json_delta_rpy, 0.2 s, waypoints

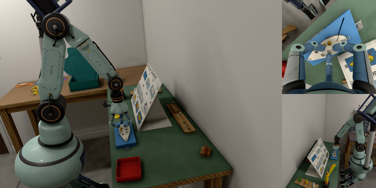R 276 7 49, 0 0 -100, 93 37 0, 22, tips 0 -19 132, 17 9 132, -16 10 133. Base. Camera 238 -938 625, 15 91 -40, 97 -21 -10

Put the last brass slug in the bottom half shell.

{"arm": {"position": {"x": 26.7, "y": -24.9, "z": 14.9}, "rotation": {"roll": 0.0, "pitch": 0.1, "yaw": -0.5}, "thumb": {"thumb_x": 0.0, "thumb_y": -0.2, "thumb_z": 0.0}, "index": {"index_x": 0.3, "index_y": 0.3, "index_z": 0.0}, "middle": {"middle_x": -0.3, "middle_y": 0.3, "middle_z": 0.0}}, "base": {"forward": -0.7, "left": 0.2, "turn_left": 0.0}}
